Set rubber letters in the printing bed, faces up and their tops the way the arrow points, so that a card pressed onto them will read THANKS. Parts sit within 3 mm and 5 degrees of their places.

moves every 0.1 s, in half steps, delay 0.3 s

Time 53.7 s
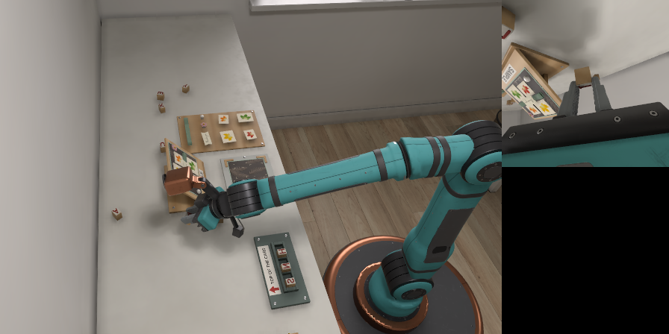C549 R475749420433571521470501404023

R549498487499450498500
R550496485500450500500
R552496484500450500500
R552498484500450500500
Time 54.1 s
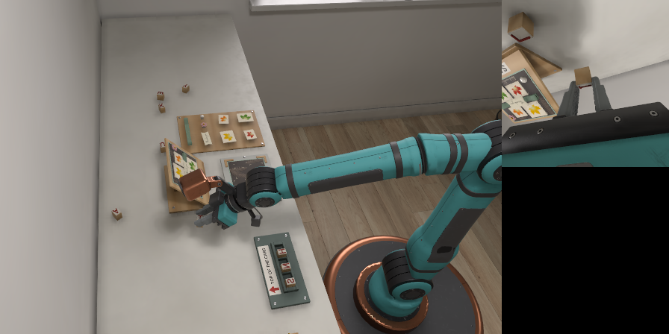C549 R483749418430571501498500400023

R552496484498450501500
R552498486498450501500
R552498486500450500500
R552498486500450500500
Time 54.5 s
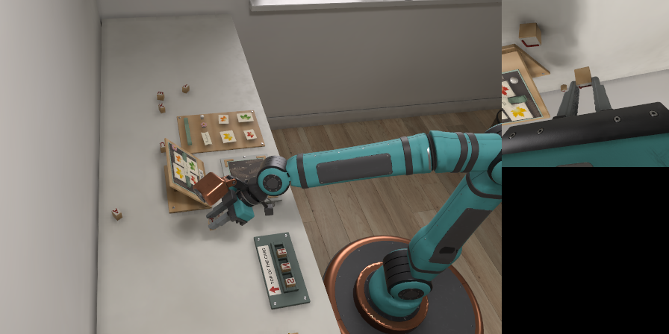C549 R491749415433571481528501404023

R553496488500450500500
R555498487499450498500
R556498489499450498500
R558498488499450498500
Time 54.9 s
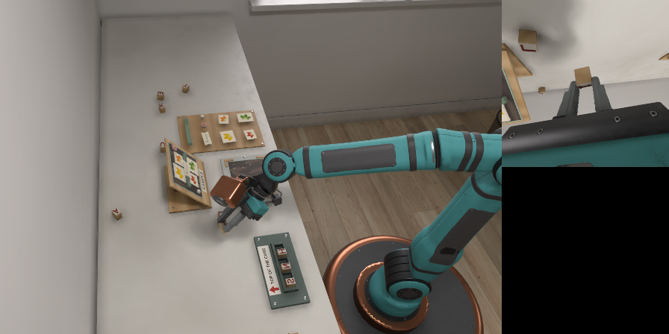C549 R500749413441571462554501416023

R557498491500450500500
R558498488502450499500
R557498491502450499500
R558500490501450497500
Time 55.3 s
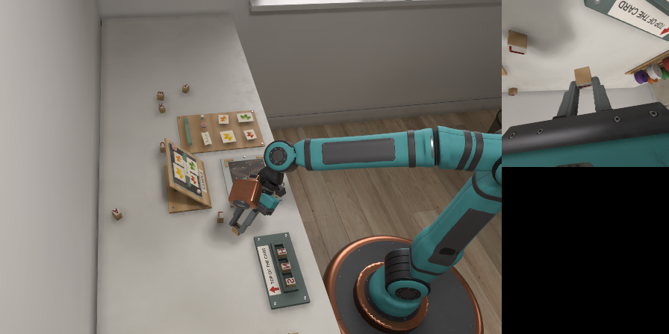C549 R509749411454571446576500435023

R559500492499450498500
R559502492501450497500
R560502494501450497500
R558504495501450497500
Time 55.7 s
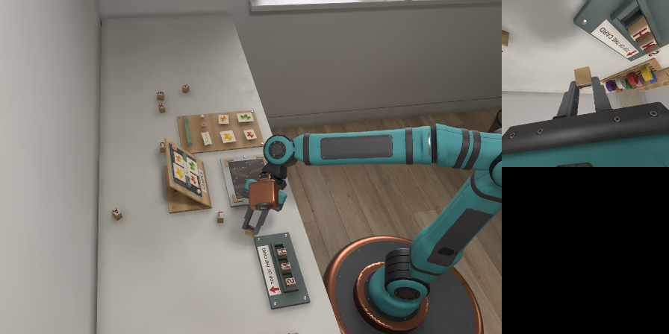C549 R519749410471571436592501460023

R558506495501452497500
R556508495501454497500
R552510497501458497500
R546518497501464497500
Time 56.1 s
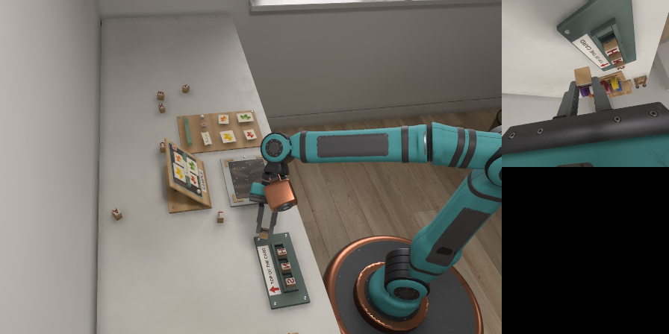C549 R528749408489571431599501485023

R538532498501474497500
R527538498502484499500
R516536498
R506524500
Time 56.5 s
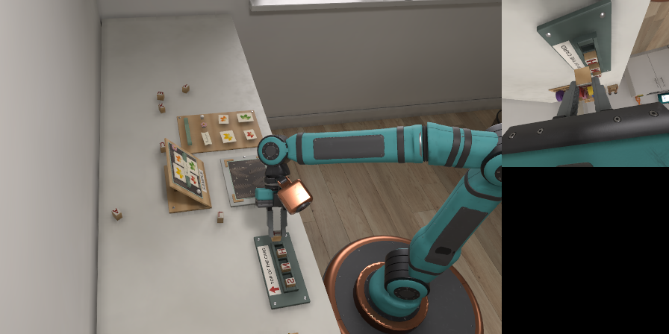C549 R537750408507571430599501511023

R502512499500500500500
hold
R502498499
hold
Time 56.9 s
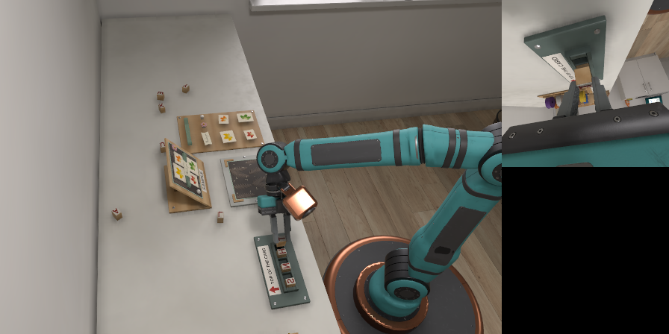C549 R541757408514571432598500521023

hold
R502500499
R501502497
R500506496
R500510496
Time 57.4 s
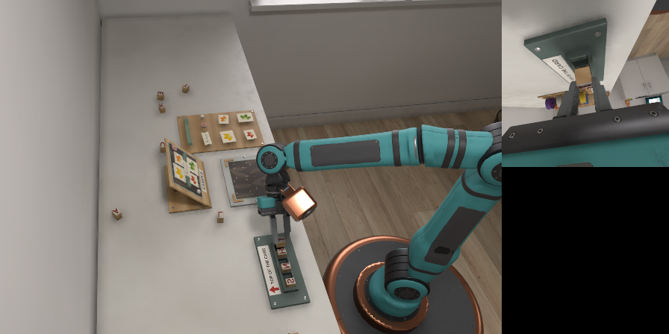C549 R541757408514571431598500521023

R501512497
R502512499
R502512499
R502512499
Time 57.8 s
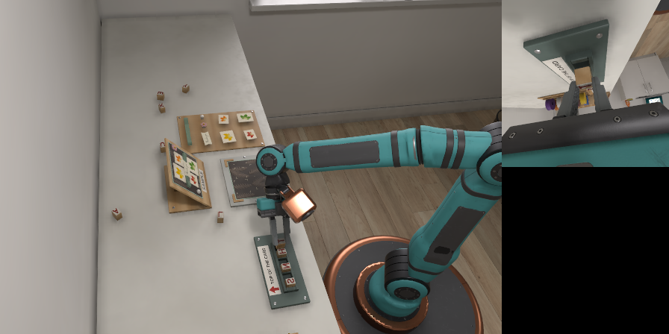C549 R541759407514571431598500521023

R502512499
R503512501
R502514499
R502510499
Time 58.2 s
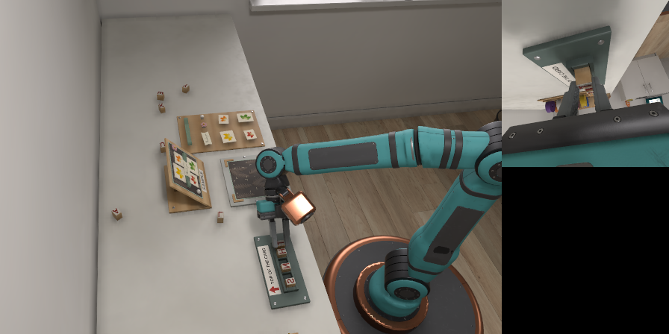C549 R541761407514571431598500521023

hold
hold
R502500499500500500521
hold
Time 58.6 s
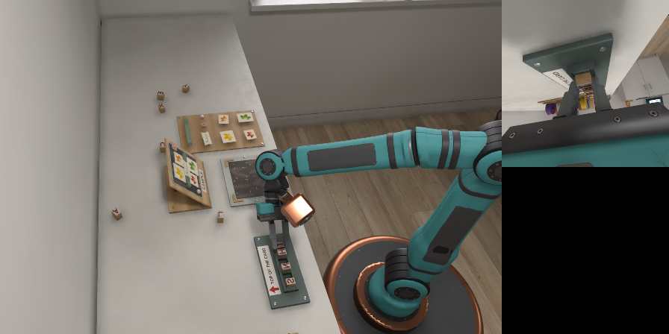C549 R541764407514571431598500521023

hold
hold
hold
R502488499
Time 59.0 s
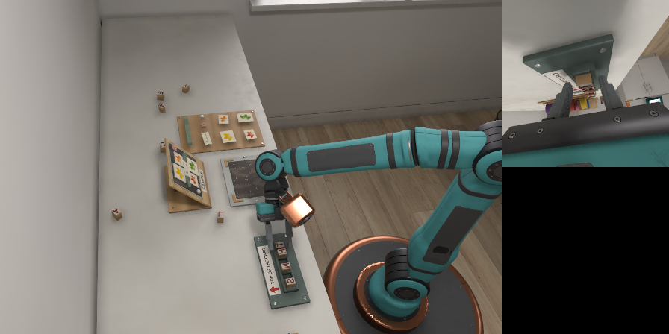C549 R541764407514571431598500521044

R500476500
R490458502500502500500
R474444506500506500500
R440444511500512500500
R408450519502520499500
R382462522503526501500
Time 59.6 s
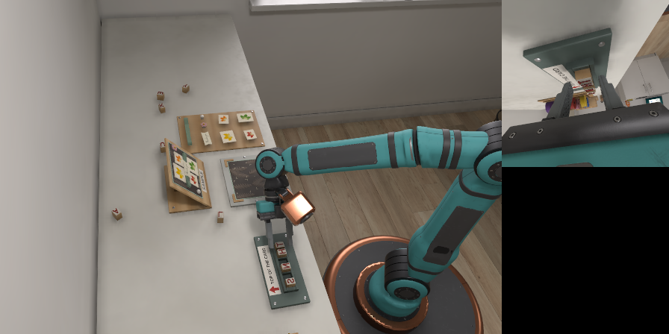C549 R540761407514571431598500521044

R371470527503530501500
R366470526501530502500
R365470527501530502500
R365466527501530502500
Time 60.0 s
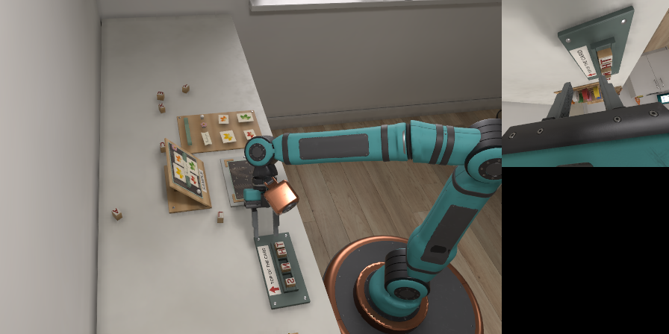C549 R527752410508572431599499511044

R367464528501532502500
R367460528501532502500
R367458528501532502500
R367458528501530502500
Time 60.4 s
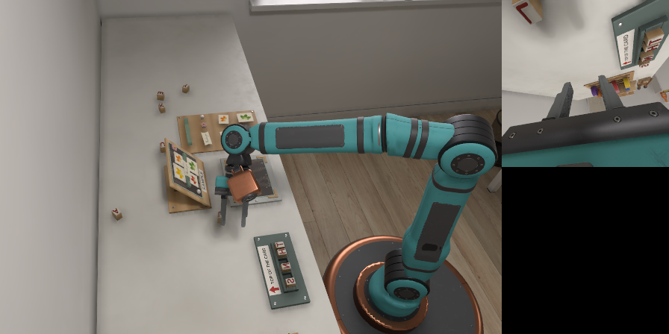C549 R503747414496573431600499494044

R367460528501532502500
R367462528503532501500
R367464528503532501500
R365470529503530501500
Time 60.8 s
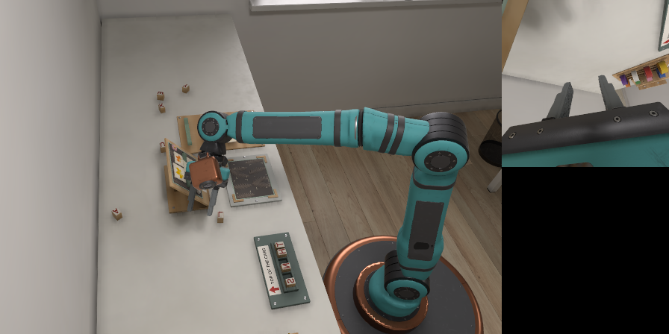C549 R480741419484573434597499475044

R363478530501530502500
R362488530501530502500
R363498530501532502500
R372514529501530502500
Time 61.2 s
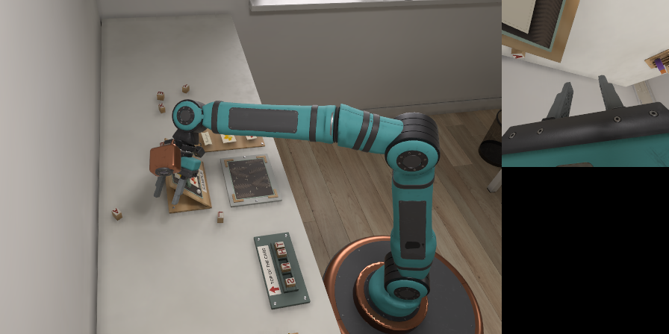C549 R457735424472574439591499458044

R382528527501530502500
R409550520501524502500
R437566514501520502500
R469572508503512501500
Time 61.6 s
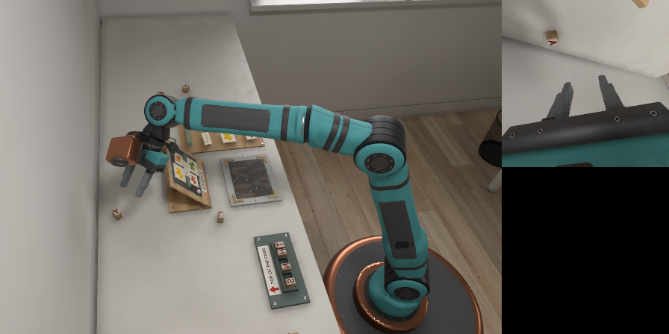C549 R434734428462574445582499443044

R486568503
R498550501
R502534499501502502500
R502518499
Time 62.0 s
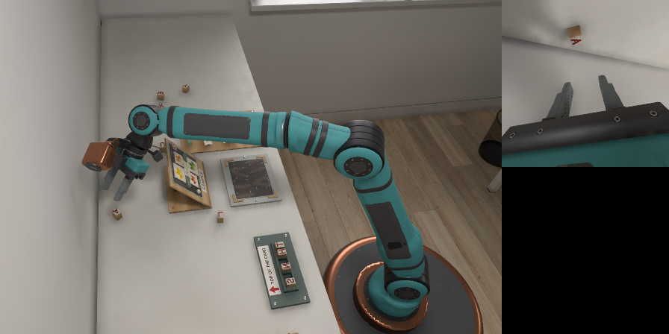C549 R420745431456574450574499433044

hold
hold
hold
hold
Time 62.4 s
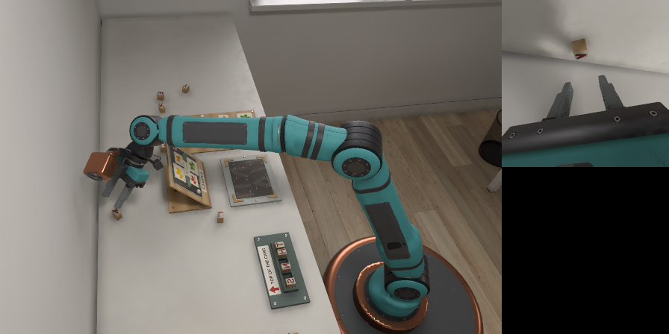C549 R420752432454574451574500432044

R504506499
R504516500
R506536500
R506550500500502500500
R504554499
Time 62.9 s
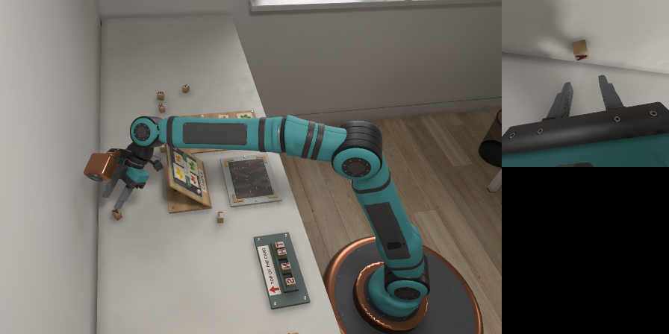C549 R420753432454574451573500432044

R504550499
R501536497
R501524497
hold
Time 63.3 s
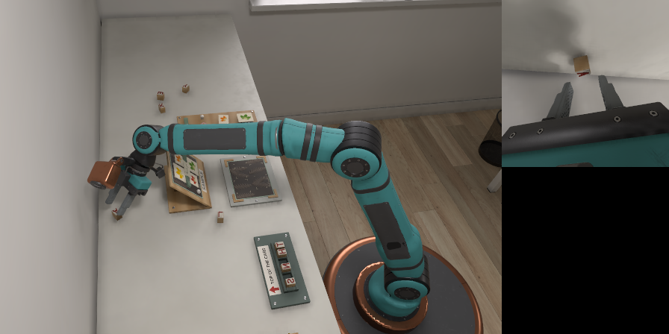C549 R421761432454574451573500432044

hold
hold
hold
hold
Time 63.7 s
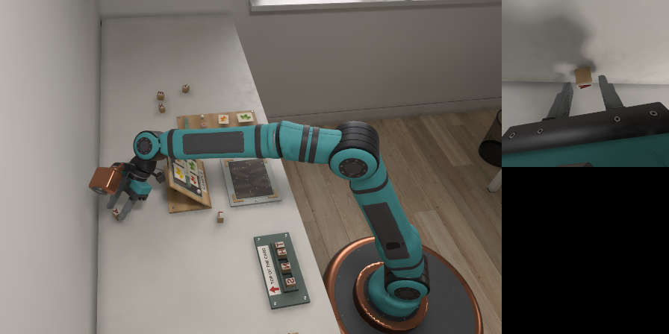C549 R421766432454574451573500432044

R502498499500500500460
R502498499500500500460
R502498499500500500468
hold
R502490499
R500480500
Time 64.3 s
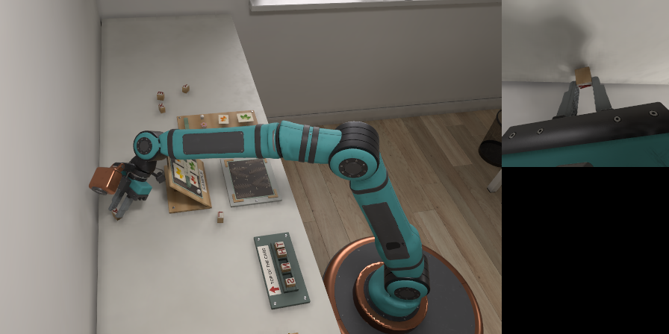C549 R421766432454574451573500432023

R499456498
R499428498
R501402497
R503384497500504500500
R509384496500512500500
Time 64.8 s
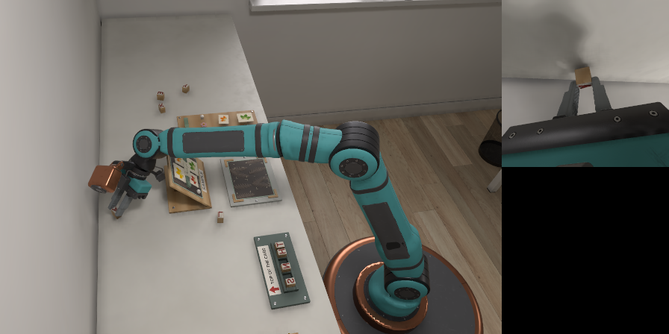C549 R420764432454574451573500432023

R517390495500524500500
R534404493501536502500
R554420485501544502500
R574436480501548502500
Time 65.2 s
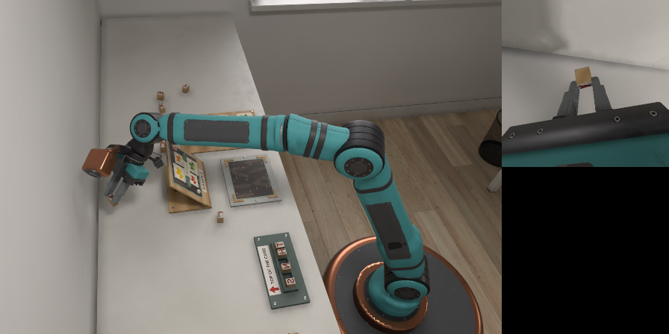C549 R420746431453575452571500430023

R587454475501550502500
R593472474500550500500
R597486473500548500500
R599494472500548500500
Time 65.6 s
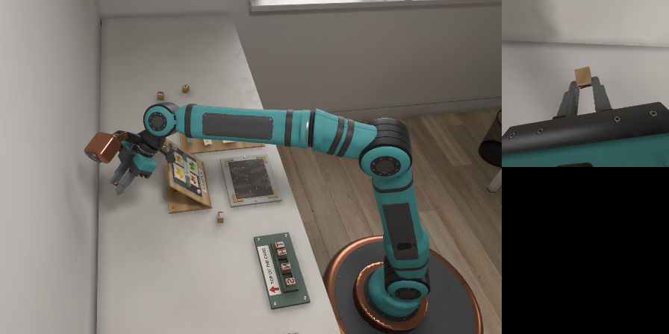C549 R428732430443574465553500415023

R601500472502548499500
R601506472502548499500
R601510473502548499500
R599514474500550500500
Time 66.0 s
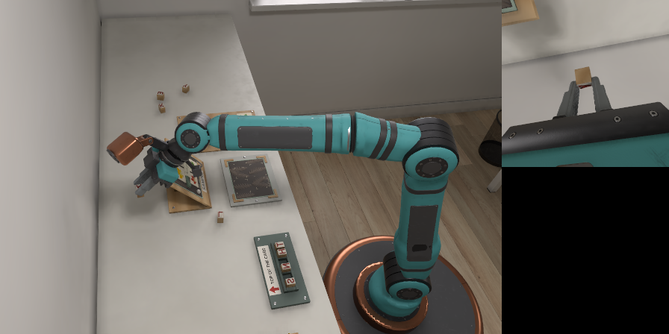C549 R444729425435574482526500403023

R599518474500550500500
R599520474500550500500
R602522475499550498500
R602522475499550498500
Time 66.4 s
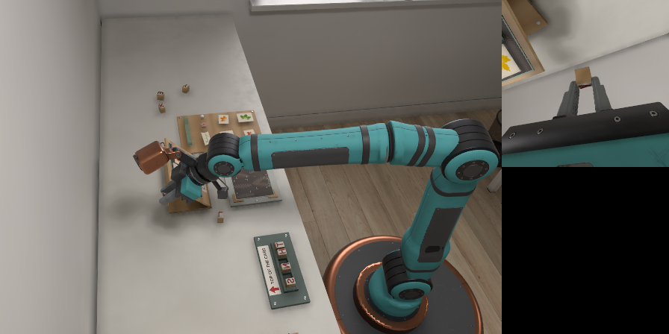C549 R461730421433574502498500400023

R602524475500550500500
R602524475502550499500
R604524475502550499500
R603522473499550498500
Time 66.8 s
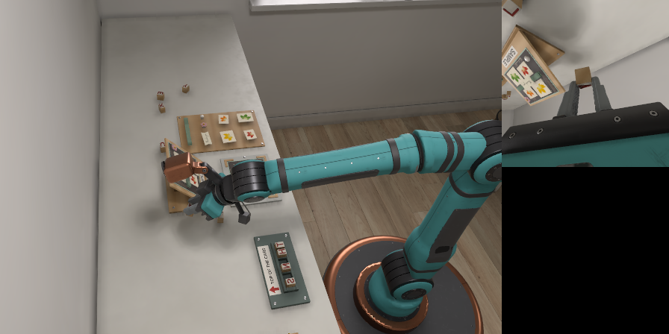C549 R478734417436574521469500405023

R603522473499550498500
R605520472499548498500
R607520471499548498500
R607518471499550498500
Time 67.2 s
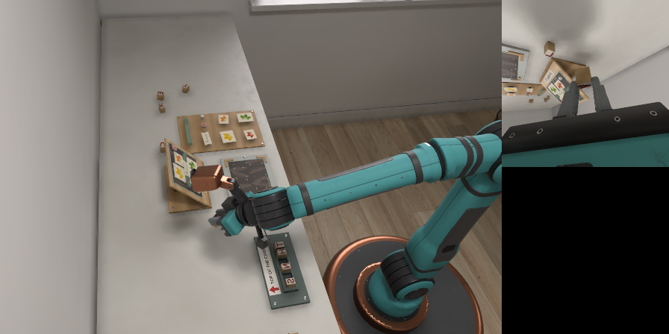C549 R496739412445574539443500418023

R607520471499550498500
R607518471499550498500
R608518469499550498500
R604522470499548496500
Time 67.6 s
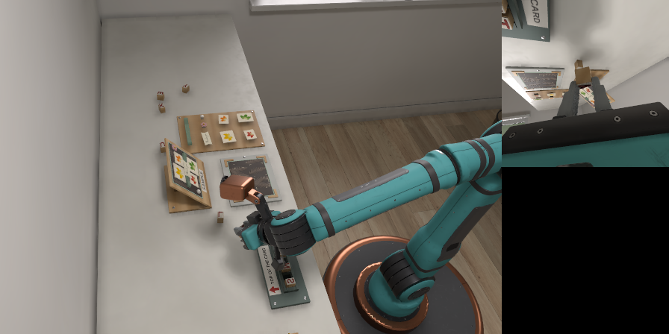C549 R514742408458574553422500438023

R592528473499544496500
R573540478499534496500
R552552484499524496500
R531552490
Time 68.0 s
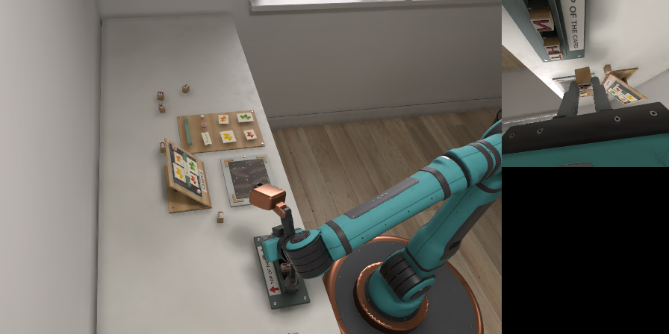C549 R530745403472574562409499459023

R516544496499506498500
R506526500
hold
hold
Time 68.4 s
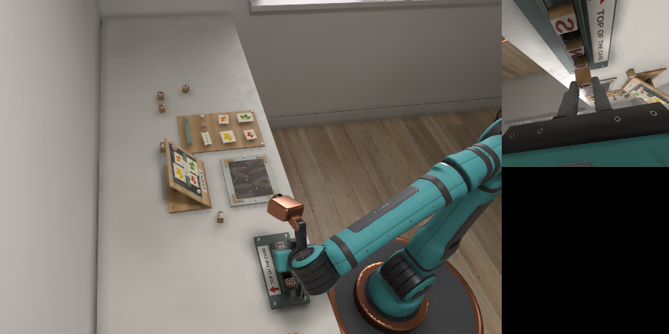C549 R542754400486574566402500478023

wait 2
R500502500
R500504500
R500508500
R503510501
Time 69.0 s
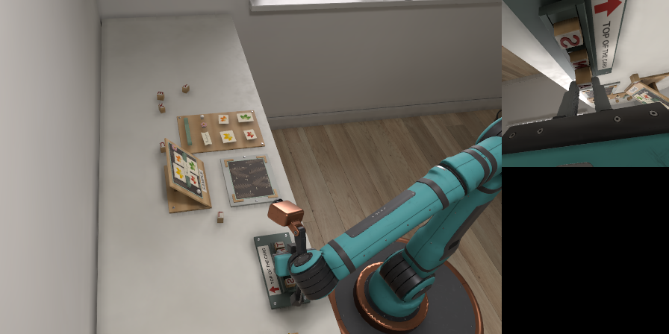C549 R542757399486574566402500479023

R503512501
R503512501
R501512502
R501512502
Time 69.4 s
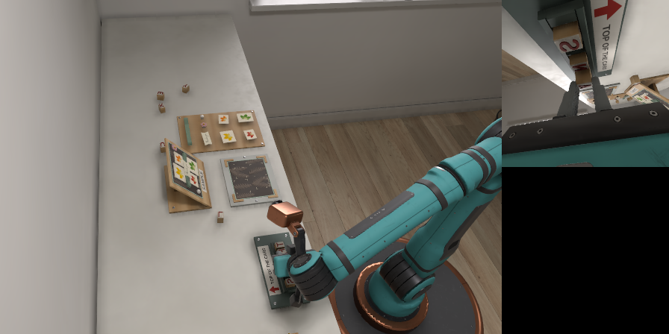C549 R542758399486574566402500479023

R501514502
R502514499
R503514501
R503508501
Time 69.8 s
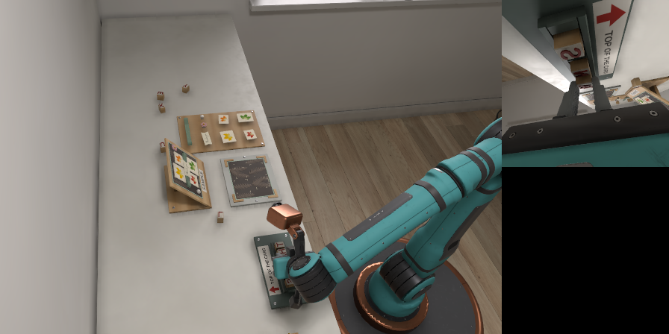C549 R542761399486574566402500479023

hold
hold
R501500502500500500521
hold
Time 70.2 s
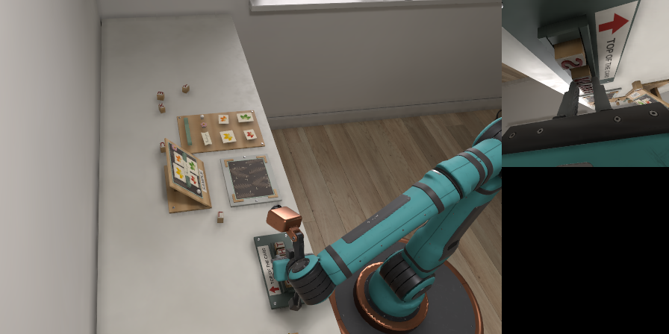C549 R542763399486574566402500479023

hold
hold
R503494501
R503482501
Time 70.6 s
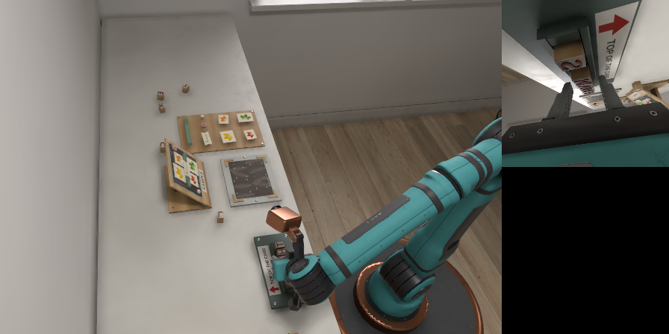C549 R542764399486574566402500479044

R500468504
R491448516500496500500
R478438537500490500500
R458438564498480501500
R444448588498470501500
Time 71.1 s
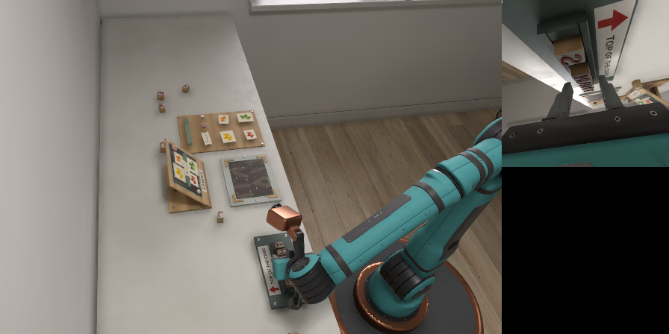C549 R542762400486574566402500479044

R431460604500464500500
R428468612501462502500
R425474615501462502500
R425476615501460502500
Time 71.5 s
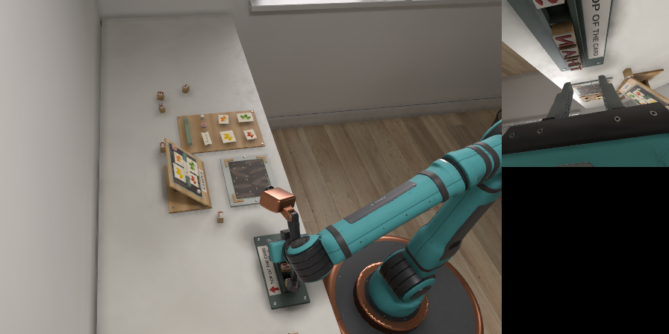C549 R536752408480575563405501470044

R425480615501460502500
R424484613501460502500
R425486615501460502500
R423488616501460502500
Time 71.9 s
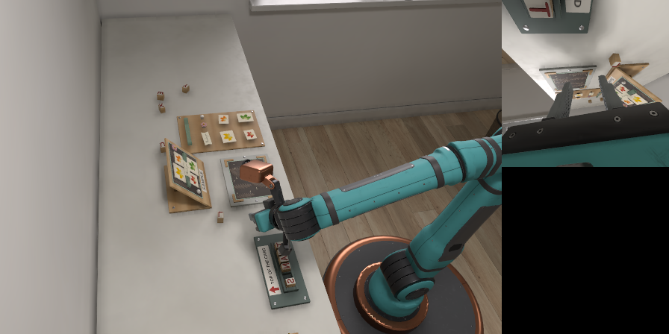C549 R523748427467575557414501449044

R425488615501462502500
R425490615501462502500
R424492613501462502500
R425494615501460502500
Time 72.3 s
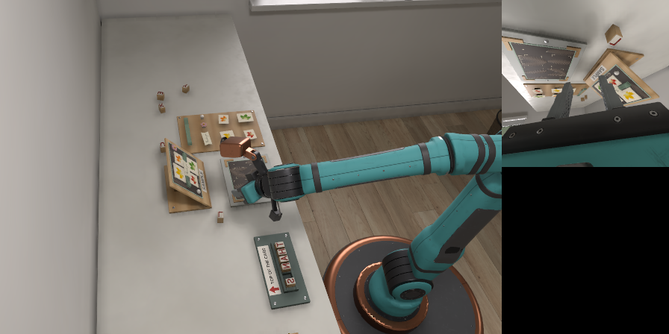C549 R509745447455575548428501431044

R424494613499462503500
R427494614499462503500
R427496614501462502500
R428498614501462502500
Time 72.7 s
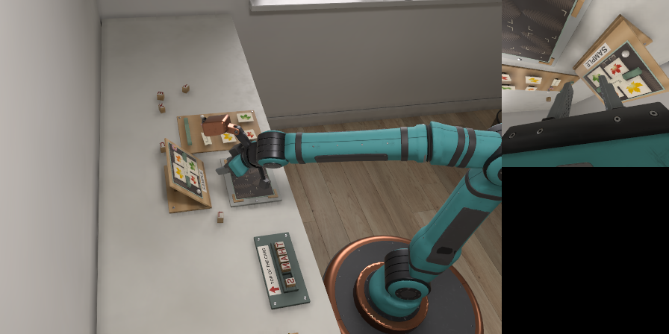C549 R496744466445576536446501416044

R428500612501462502500
R428500612501462502500
R427500610501460502500
R427500610501460502500
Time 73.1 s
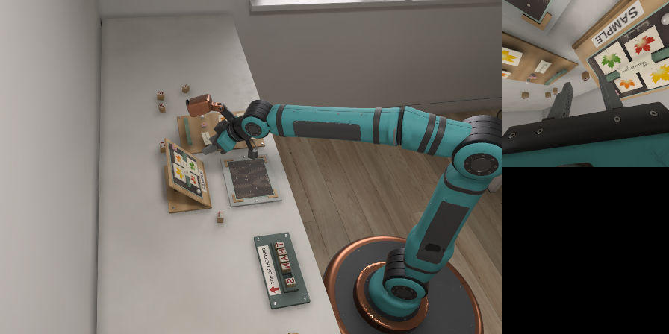C549 R483744486438576522466500406044

R429500609501460502500
R430502611501462502500
R431502610500462500500
R431506609500462500500
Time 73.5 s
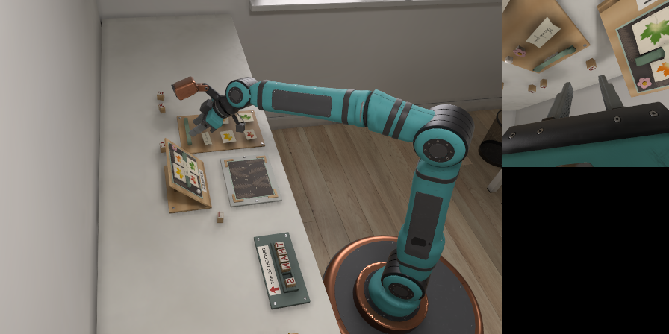C549 R470745505435575507489500401044

R431508609500462500500
R433512608501462502500
R434516605501464502500
R439520597501466502500
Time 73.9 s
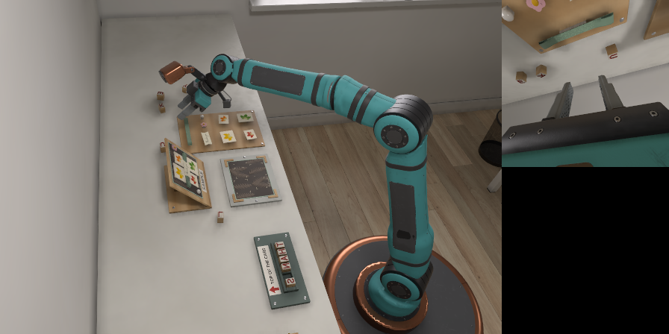C549 R457746524435576492512500401044

R448522582500470500500
R461522565500476500500
R474516542500484500500
R486510525501490502500
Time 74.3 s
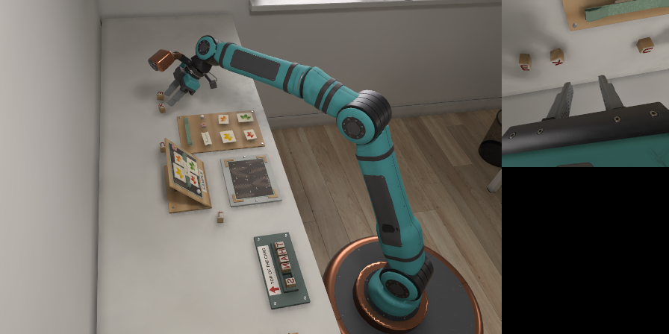C549 R447748540438575480531500405044

hold
R499498503
hold
hold
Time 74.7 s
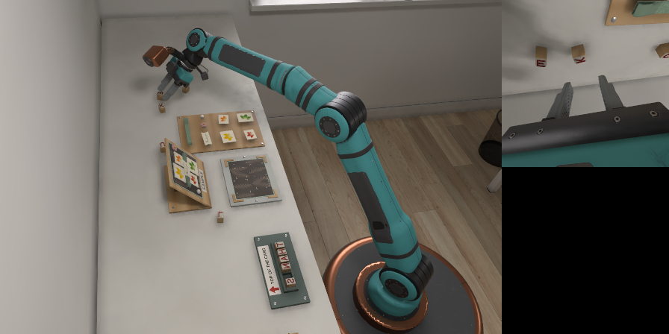C549 R439752552441576471544500410044

R501498497
hold
hold
R502496495
R502494495
